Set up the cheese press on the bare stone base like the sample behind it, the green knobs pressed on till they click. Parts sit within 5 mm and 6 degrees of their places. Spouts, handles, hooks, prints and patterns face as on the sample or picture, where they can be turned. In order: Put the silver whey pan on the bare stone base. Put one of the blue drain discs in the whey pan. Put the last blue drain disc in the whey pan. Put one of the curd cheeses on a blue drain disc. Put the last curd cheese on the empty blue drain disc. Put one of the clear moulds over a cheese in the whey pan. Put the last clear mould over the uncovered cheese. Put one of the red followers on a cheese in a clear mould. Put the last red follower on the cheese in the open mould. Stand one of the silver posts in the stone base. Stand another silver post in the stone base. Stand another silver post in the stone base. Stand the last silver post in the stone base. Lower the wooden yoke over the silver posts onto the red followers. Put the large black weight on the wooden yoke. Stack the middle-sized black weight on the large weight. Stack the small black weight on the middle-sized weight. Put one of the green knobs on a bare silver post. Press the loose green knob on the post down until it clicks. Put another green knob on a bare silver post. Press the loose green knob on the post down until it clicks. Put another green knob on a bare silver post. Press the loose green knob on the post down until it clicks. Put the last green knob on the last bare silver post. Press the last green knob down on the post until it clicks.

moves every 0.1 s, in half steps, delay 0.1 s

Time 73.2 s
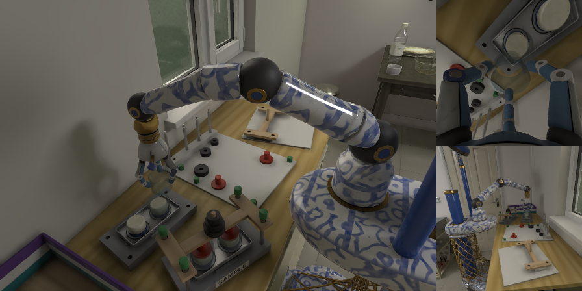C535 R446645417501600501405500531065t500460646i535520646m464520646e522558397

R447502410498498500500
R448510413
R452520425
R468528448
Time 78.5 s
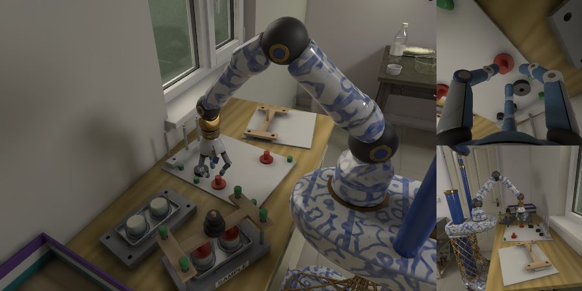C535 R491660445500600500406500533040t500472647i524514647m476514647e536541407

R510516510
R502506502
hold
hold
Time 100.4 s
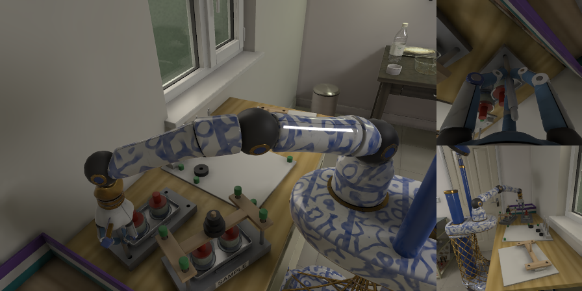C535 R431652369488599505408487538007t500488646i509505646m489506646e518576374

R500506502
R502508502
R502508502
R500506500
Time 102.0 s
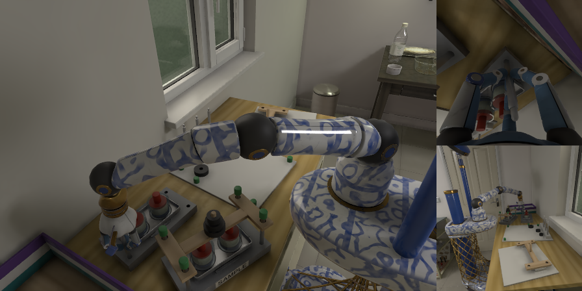C535 R431660369488599505408487538007t500488646i509505646m489506646e517579374

R500502500t500506497i493496496m508496496
R500502500500502500500t500502499i498499499m503499499
Rt500499500i501500500m499500500
Rt500498500i501501500m499500500
R500500502500502500500t500498500i501501500m498501500
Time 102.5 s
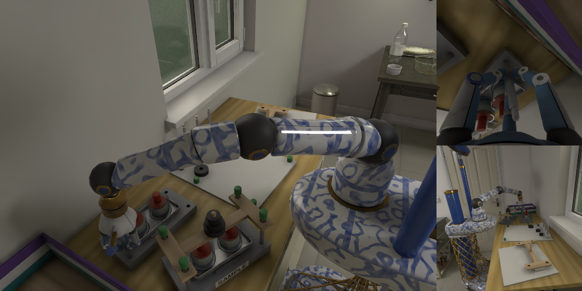C535 R431660369488599505409487539009t500487646i510505646m488507647e517579374

R500496502t500497500i502501500m498501500
R500478500500498500500t500494500i506504500m495503500
R500456500t500489500i511506500m491505500
R500430500500498500500t500490500i511507500m490505500
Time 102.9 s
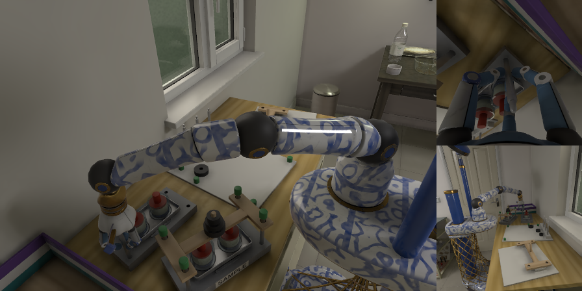C535 R431657369488599505409487538017t500482646i514508646m485509647e518578374

R500412500m493504500
R500418502
R502434508
R507452529500502500500t500499500
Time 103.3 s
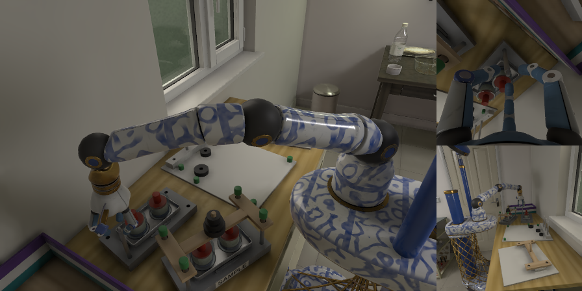C535 R431639369488599505408487538036t500474646i523513646m477513647e519572376

R513468557500504502500
R517476582498506502500e520448518
R520482598498506502500
R523488601498506502500
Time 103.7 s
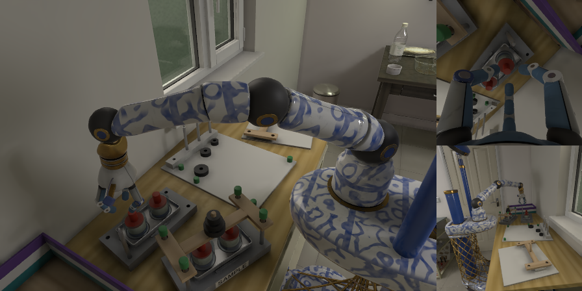C535 R434633383486599504410486541037t500473646i523514646m477513647e523562379

R523492603498508502500
R524494605498508502500
R523494603498506502500
R522496604499506504500
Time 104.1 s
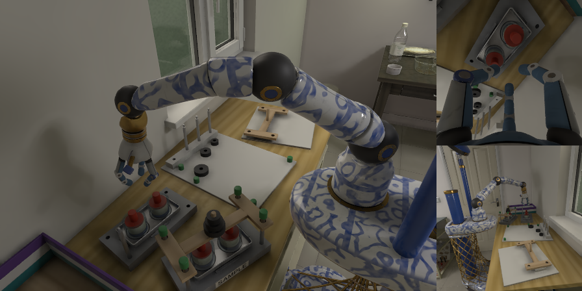C535 R439631407484599504413484546038t500473646i523514646m477513647e527553387

R522498604499508504500
R523498603498508502500
R523498603498508502500
R522498604499506504500e502498543
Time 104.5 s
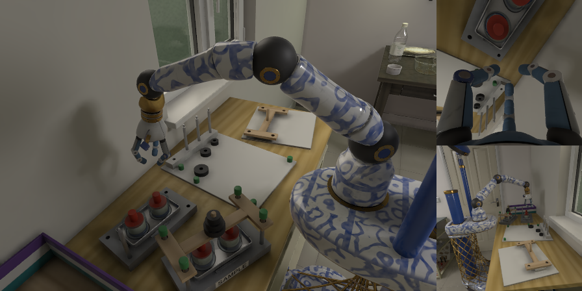C535 R444631430482598503416483551038t500473646i523514646m477513647e529548398

R522500604501506504500
R522502604500508502500
R522502604498508502500
R522502604499506504500
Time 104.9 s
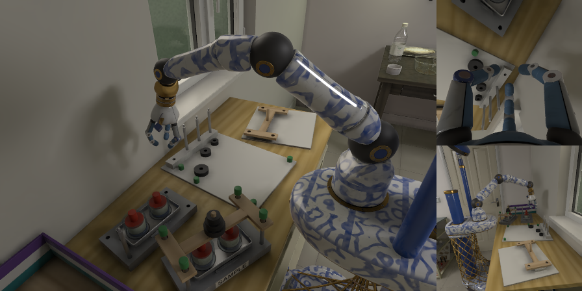C535 R449631453479598504419481555038t500473646i523514646m477513647e529549408

R523502603499506504500
R523504603499508504500
R522506604499508504500
R521508600501506504500
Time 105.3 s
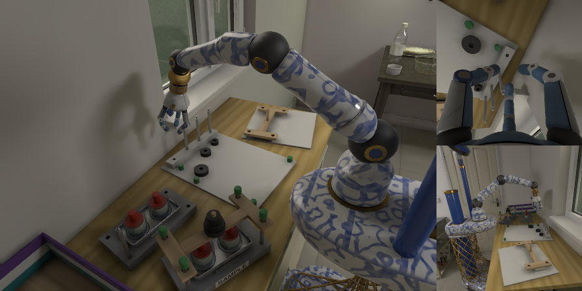C535 R454631476477597503423479560038t500473646i523514646m477513647e530552422

R519512594501506504500
R516514570501506504500
R511516547
R505508523
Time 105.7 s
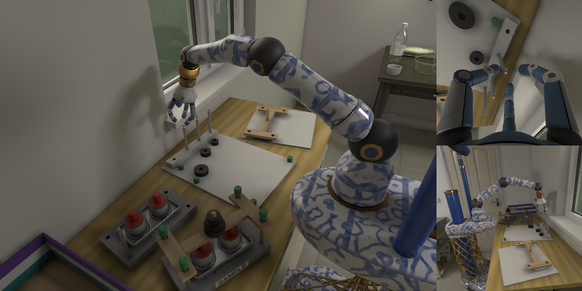C535 R458634494474597504426477563038t500473646i523514646m477513647e531558434

R501504506500500500500
R500500500
hold
R500502500t500502500i499499500m502499500
R500516500t500504500i497498500m504498500
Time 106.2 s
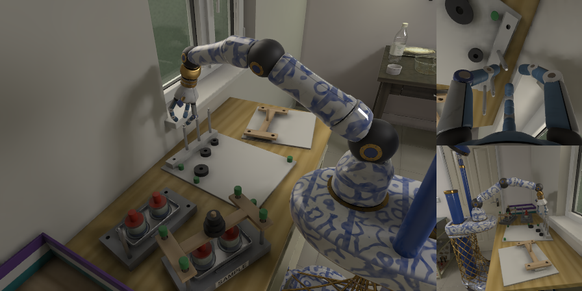C535 R459635496474597504426477563038t500473646i523514646m477513647e531560436

R498532498
R498550500t500504500i497498500m504498500
R500562500t500504500i497498500m504497500e485524499
R502566500i497498500m504497500
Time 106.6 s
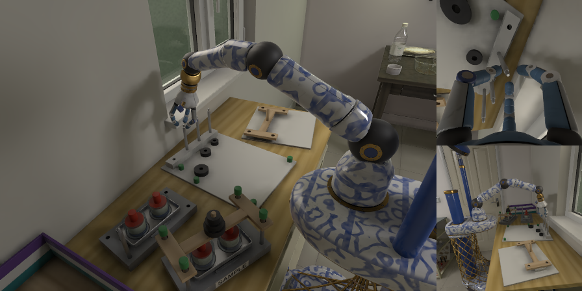C535 R458642496474597505426477563030t500477646i521512646m481511647e529562437

R502564498t500504501i497498501m504497500
R500552500t500504501i496498501m505498500
R500538500t500504500i496498500m505498500
R500520500t500506500i495497500m505498500
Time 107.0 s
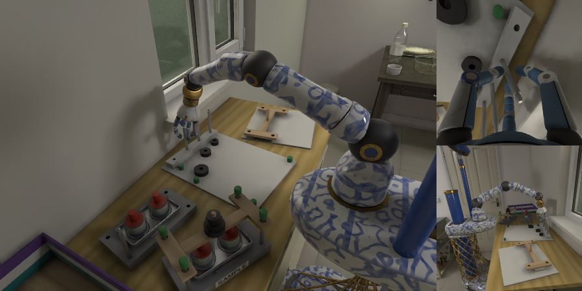C535 R458656496474597504426478563021t500482647i517510647m485508647e527568438

Rt500506500i495497500m505497500
Rt500505500i495497500m505497500
Rt500501500i495497500m501499500
Rt500502499i498499499m502498499
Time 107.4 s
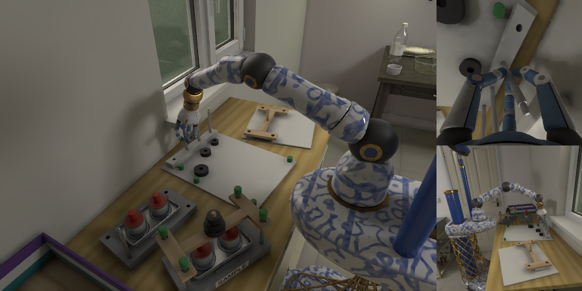C535 R458658496474597505426477563010t500487647i512507647m490507648e526569438

Rt500506497i495497497m506496496
Rt500509496i491495495m511493494
Ri492496495m510494494
R500496500m509494495
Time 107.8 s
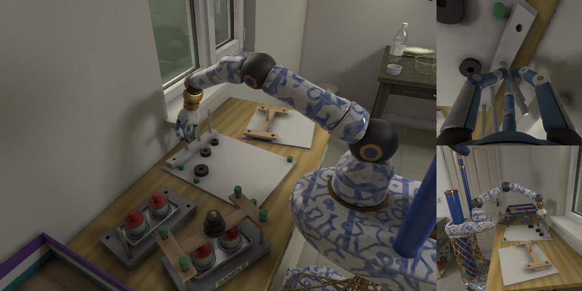C535 R458658496474597505426477563008t500488647i511506647m490506647e526569438

R500480500
R500462500
R499454496
R495452489
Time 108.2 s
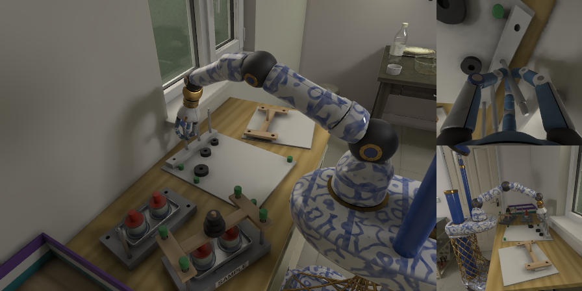C535 R458654496474597505426477563008t500488647i511506646m490506647e527567437

R486456464500502500500
R474462438500504498500t500508496i492495496m510493494
R465472418499504496500t500509495i491494495m511493493
R461480408499504496500t500510495i490494495m512492493
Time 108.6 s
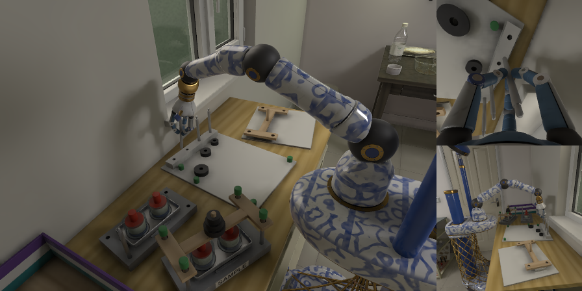C535 R455645488475597505427478564007t500488647i511506646m490506647e527561431

R459486401499504496500
R459488399499506496500
R457490401499506496500
R457492401499504496500e482512440
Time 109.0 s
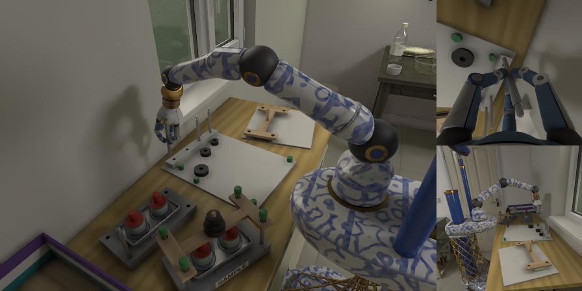C535 R446642467478597505429480567007t500488647i511506646m491506647e524559419

R459494401499504496500
R459496399500504498500
R459498401500504498500
R457498401499504496500
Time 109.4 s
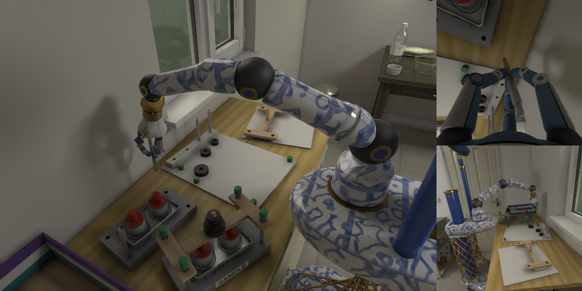C535 R436641445481598506430482570007t500488647i511506646m491506647e520562407

R457502401497504497500
R460506406498504498500
R469512425500504498500
R478516448
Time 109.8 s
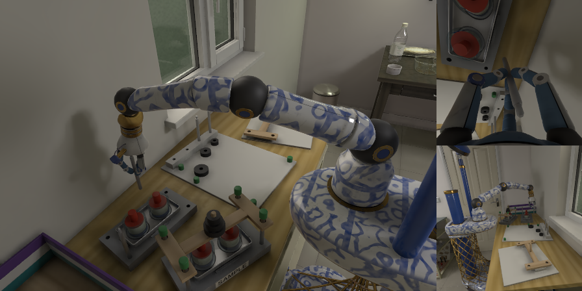C535 R427641423483598505432485572007t500488647i511506646m491506647e516571399

R488512474498502500500
hold
hold
hold
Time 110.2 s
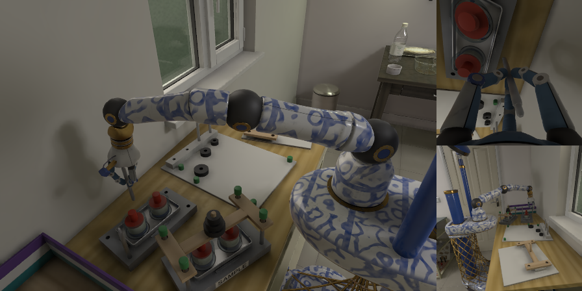C535 R424644416484599505434486573007t500488647i511506646m491506647e514576398

B501501500
B500506500
B500515500
B500526499
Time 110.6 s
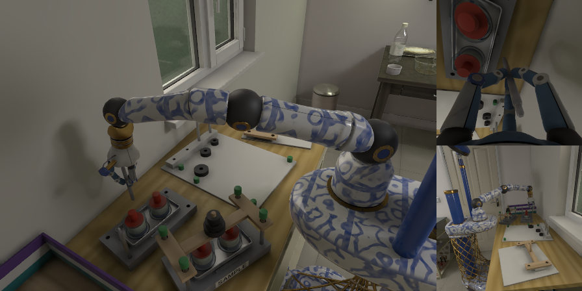C535 R424644415484599505434486573007t500488647i511506646m491506647e513576397

R499500496 B500534499
Rm511491493 B499539499
B499541500
B499541500
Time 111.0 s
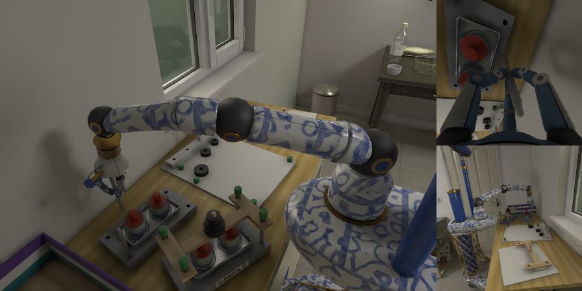C535 R417644403484599505434486574007t500488647i511506646m491506647e507576385

B499537500
B500530499
B500520499
B500510500
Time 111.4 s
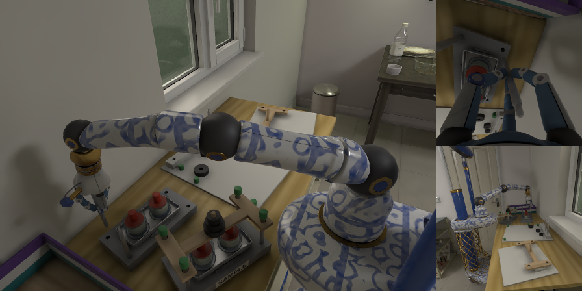C535 R410644388484599505434485574007t500488647i510506646m491506647e500576370

hold
hold
hold
hold
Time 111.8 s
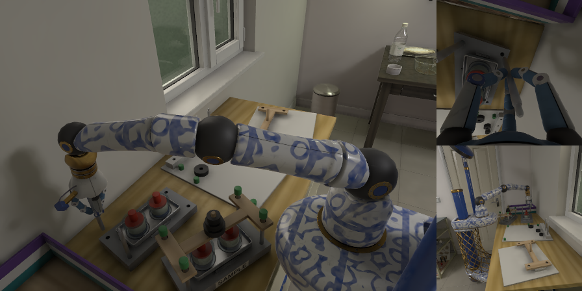C535 R409644386484599505434485574007t500488647i510506646m491506647e499576368

R502514498
R503530497
R503536497
R502532498
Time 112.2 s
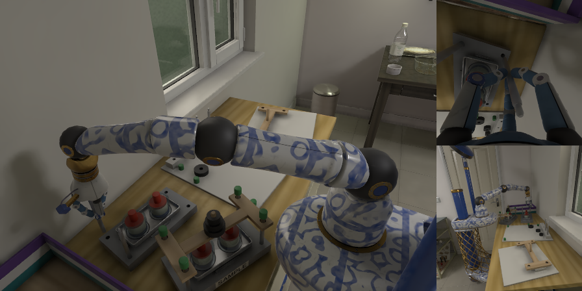C535 R409647386484599505434486574007t500488647i510506646m491506647e499577367

R502520500
hold
R500498500
hold
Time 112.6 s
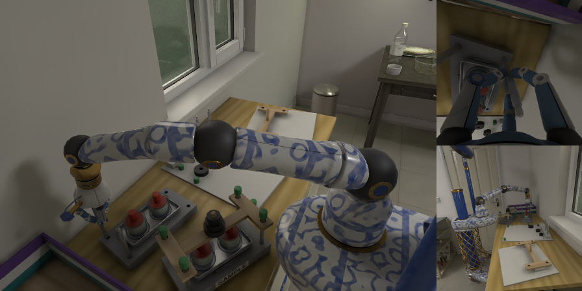C535 R410652385484599505434486574007t500488647i510506646m491506647e498578366

hold
hold
R500500502
R501504504
R501506504
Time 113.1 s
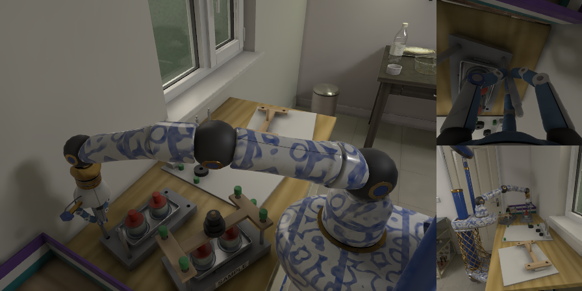C535 R409652386484599505434485574007t500488647i510506646m491506647e498578367

R502504502
R502504500
R500506500
R500510500
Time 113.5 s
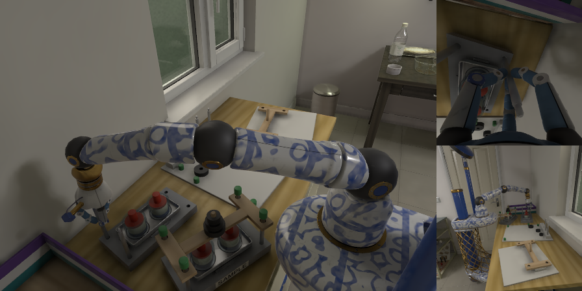C535 R410654386484599505434485574007t500488647i510506646m491506647e498578367

R500510500
R500508500
R500508500
R502508500
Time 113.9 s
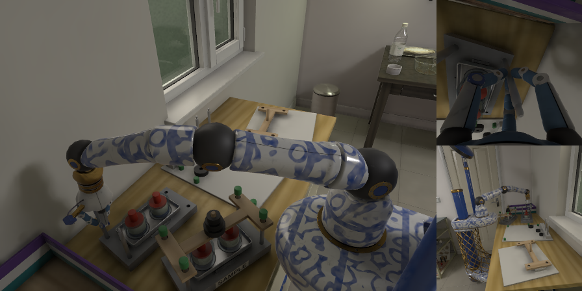C535 R409656386484599505434486574007t500488647i510506646m491506647e498579367

R502508500
R500508500
R500510500
R500510500
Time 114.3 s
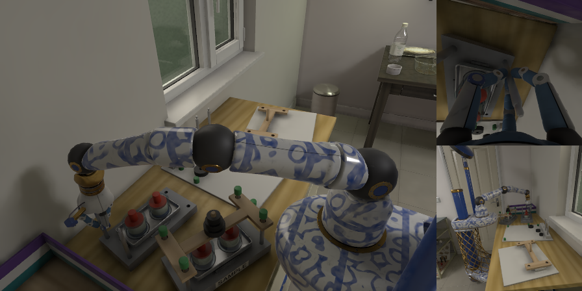C535 R409658386484599505434485574007t500488647i510506646m491506647e498580367

R500508500
R500504500
Rt499510495i491495495
hold
hold
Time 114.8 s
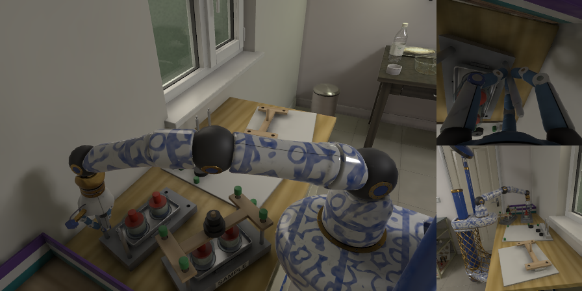C535 R409660386484599505434485574007t500488647i510506646m491506647e497581367

R500502502500498500500t500505498i496497498m506495497
Rt500499500i500500501m501500500
R500502500i501500500m499500500
Rt500498500i501501500m498501500
R500502500500498500500i502501499
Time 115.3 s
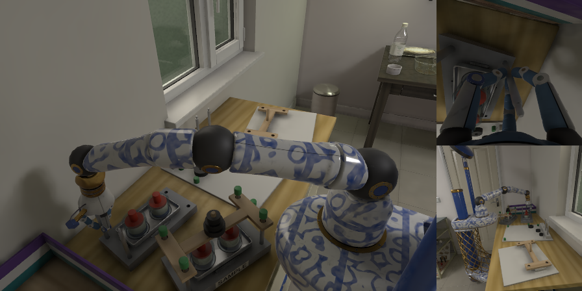C535 R410660386484599505433485573010t500487647i512506647m490506647e497581367

R500496500t500497500m498501500
R500478500500502500500t500492500i507504500m492504500
R500456500500504500500t500487499i511507500m488507499
R500430500i510506500
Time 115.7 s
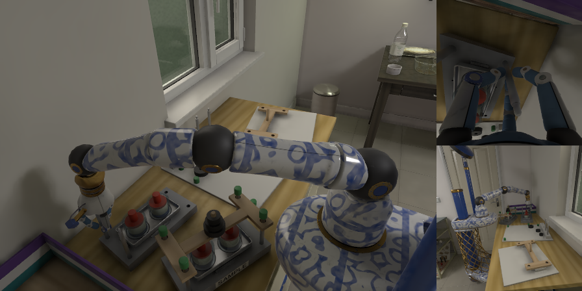C535 R409658386484599505433485573016t500483647i514508646m487508647e498580367

R500412500t500494500i506504500
R502416502
R503430505
R514448524
